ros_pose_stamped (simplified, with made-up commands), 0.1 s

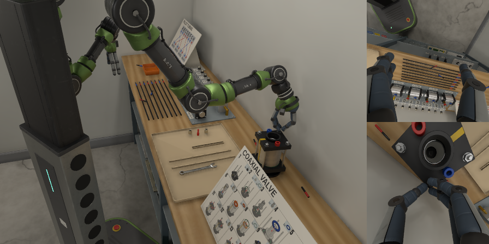R 578 -548 1049, -1 1 -100, -25 97 1, 0, tips 0 -9 145, 12 8 146, -12 8 147. L 413 320 1136, 0 0 -100, 42 91 0, 126, tips 0 75 145, 12 -74 147, -12 -74 147. Base. Camera -518 -900 1780, 65 52 -55, 63 -78 1
right_pose: {position: {x: 0.5777, y: -0.5483, z: 1.0491}, orientation: {x: 0.128, y: -0.992, z: -0.007, w: 0.003}}
right_gripper: {position: 0.0000}
right_thumb: {thumb_x: 0.0000, thumb_y: -0.0093, thumb_z: 0.1454}
right_index: {index_x: 0.0115, index_y: 0.0080, index_z: 0.1461}
right_middle: {middle_x: -0.0115, middle_y: 0.0076, middle_z: 0.1468}
left_pose: {position: {x: 0.4131, y: 0.3199, z: 1.1361}, orientation: {x: 0.216, y: 0.976, z: 0.000, w: 0.001}}
left_gripper: {position: 0.1261}
left_thumb: {thumb_x: 0.0000, thumb_y: 0.0752, thumb_z: 0.1454}
left_index: {index_x: 0.0115, index_y: -0.0741, index_z: 0.1465}
left_middle: {middle_x: -0.0115, middle_y: -0.0741, middle_z: 0.1465}
base: {forward: 0.0000, left: 0.0000, turn_left: 0.000}

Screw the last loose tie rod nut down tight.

right_pose: {position: {x: 0.5775, y: -0.5471, z: 1.0402}, orientation: {x: 0.068, y: -0.998, z: 0.001, w: -0.001}}
right_gripper: {position: 0.0007}
right_thumb: {thumb_x: 0.0000, thumb_y: -0.0082, thumb_z: 0.1459}
right_index: {index_x: 0.0115, index_y: 0.0086, index_z: 0.1454}
right_middle: {middle_x: -0.0115, middle_y: 0.0077, middle_z: 0.1460}
left_pose: {position: {x: 0.4138, y: 0.3196, z: 1.1359}, orientation: {x: 0.216, y: 0.976, z: 0.000, w: 0.001}}
base: {forward: -0.0001, left: 0.0000, turn_left: 0.000}
